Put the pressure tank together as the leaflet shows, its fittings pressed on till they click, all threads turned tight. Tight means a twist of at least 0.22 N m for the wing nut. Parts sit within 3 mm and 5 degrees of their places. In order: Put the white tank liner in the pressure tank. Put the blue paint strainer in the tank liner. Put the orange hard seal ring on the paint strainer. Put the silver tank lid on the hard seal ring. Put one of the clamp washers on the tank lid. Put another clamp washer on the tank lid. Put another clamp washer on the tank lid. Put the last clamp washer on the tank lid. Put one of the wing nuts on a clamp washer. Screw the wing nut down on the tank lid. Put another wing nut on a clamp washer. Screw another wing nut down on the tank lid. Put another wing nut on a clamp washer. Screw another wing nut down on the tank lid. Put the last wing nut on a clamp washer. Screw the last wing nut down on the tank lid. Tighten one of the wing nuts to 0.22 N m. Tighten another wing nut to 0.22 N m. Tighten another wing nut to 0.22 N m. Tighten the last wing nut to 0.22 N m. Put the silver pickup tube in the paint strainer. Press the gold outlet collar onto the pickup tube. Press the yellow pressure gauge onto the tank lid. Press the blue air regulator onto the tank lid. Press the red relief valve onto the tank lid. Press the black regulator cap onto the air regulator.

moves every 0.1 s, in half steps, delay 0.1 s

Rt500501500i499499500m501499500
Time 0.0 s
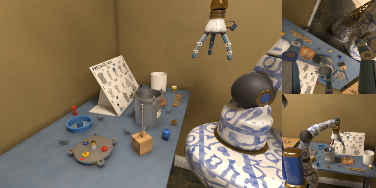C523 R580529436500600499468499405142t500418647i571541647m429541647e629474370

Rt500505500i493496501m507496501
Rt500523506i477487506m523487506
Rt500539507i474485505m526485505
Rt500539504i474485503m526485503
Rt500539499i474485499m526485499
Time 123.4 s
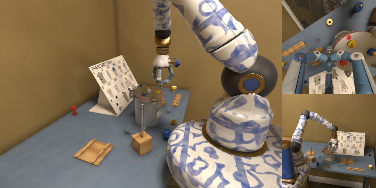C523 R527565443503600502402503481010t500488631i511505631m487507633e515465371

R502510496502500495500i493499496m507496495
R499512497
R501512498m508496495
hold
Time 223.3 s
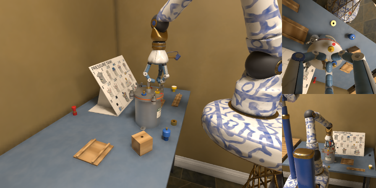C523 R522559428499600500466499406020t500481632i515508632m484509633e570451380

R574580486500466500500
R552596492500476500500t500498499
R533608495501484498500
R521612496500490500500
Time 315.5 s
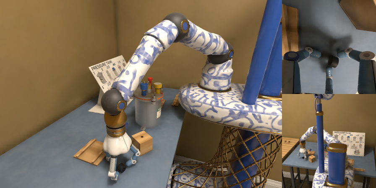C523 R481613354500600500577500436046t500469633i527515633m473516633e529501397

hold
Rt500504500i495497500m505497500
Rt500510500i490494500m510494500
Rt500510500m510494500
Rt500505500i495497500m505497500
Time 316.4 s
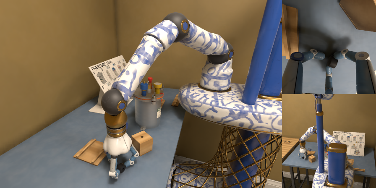C523 R481613354500600500577500436028t500480633i520511633m479511633e529501397

Rt500501498i493496497m508496497
Rt500502497i491495495m509495495
Rm508496496
hold
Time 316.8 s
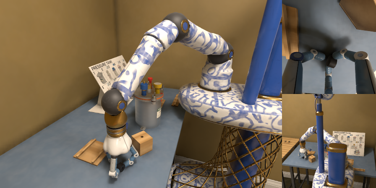C523 R481613354500600500577500436023t500481630i518507632m481508631e529501397

hold
Rm508499497
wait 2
R500494500501502503500
R500486500504502506500
R502482501511500514500
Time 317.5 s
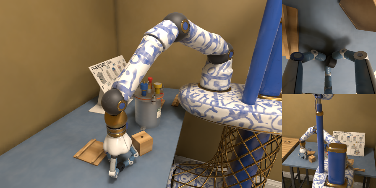C523 R481612354499600501577502436022t500482629i518507632m481507631e530499397

R504484502520500520500
R503488499525500528500
R502494501530500535500
R504498502535500539500
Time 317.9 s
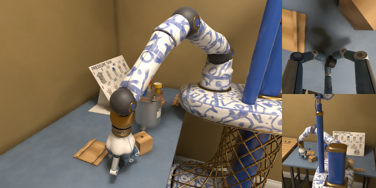C523 R480609354482597515574523437022t500482629i518507632m481507631e541497386

R504498500536500542500
R503498499536500542500
R503498499536500542500
R503500499534500541500
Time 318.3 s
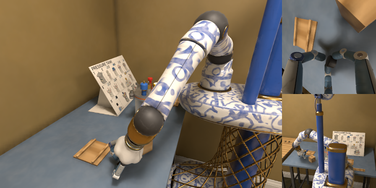C523 R480607355459584535565554446022t500482629i518507632m481507631e552502375

R503500499530500535500
R503498499522500525500
hold
hold
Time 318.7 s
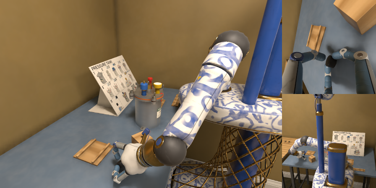C523 R480606354440562550548578460022t500482629i518507632m481507631e564515366

hold
hold
R500508500
R499514502
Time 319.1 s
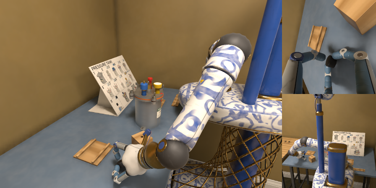C523 R480607354440562551548579460022t500482629i518507632m481507631e564516366

R499510502
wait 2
Rt500500501i492499497
R500500500t500497501i496501498m504501498
Rt500492502i503505500m498505500
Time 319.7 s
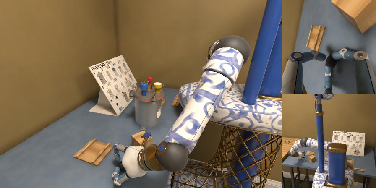C523 R480608354440562551548579460022t500482630i518507632m481507631e563517365

R500500500502498501500t500489502i507507501m493507501
R500498500t500491502i507507501m493507501
Ri506505501m494505501
R500498500501500498500i503502500m497502500
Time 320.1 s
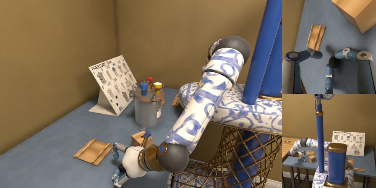C523 R480608354439561551548579461039t500472632i524513633m476513632e564517365

R500496500i501501500m499500500
R500478500500500500500
R502460501496502500500e512464503
R503462499482508492500e499446513
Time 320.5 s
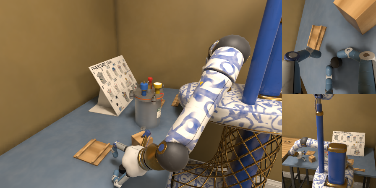C523 R480605354440562551548579461044t500470633i526515633m474515632e565513366

R506476496467512481500
R504484495457518473500
R505488493454522467500
R505490493452524464500
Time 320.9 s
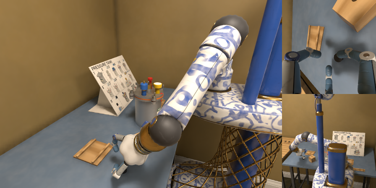C523 R482601353455581538553559439044t500470633i526515633m474515632e556499374

R505494493451524461500
R505498493454524460500
R502502495460524463500
R502504495466520468500
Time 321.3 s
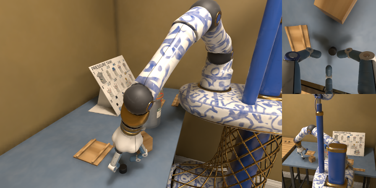C523 R484601351484598514550520416044t500470633i526515633m474515632e542492388

R503504497474514474500
R500502500485508485500
R499502502
hold
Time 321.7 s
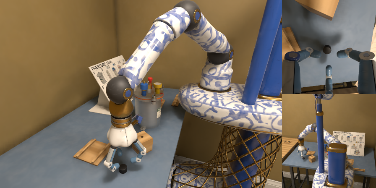C523 R484602351499600500544500410044t500470633i526515633m474515632e535492395

hold
R500500500
hold
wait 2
R497518507
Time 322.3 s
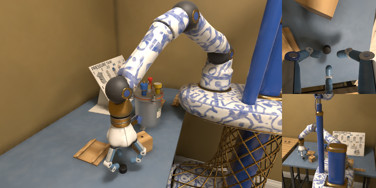C523 R485602351499600500544500410044t500470633i526515633m474515632e535493395

R494536513501500498500
R493544510
R497540503
R500530500
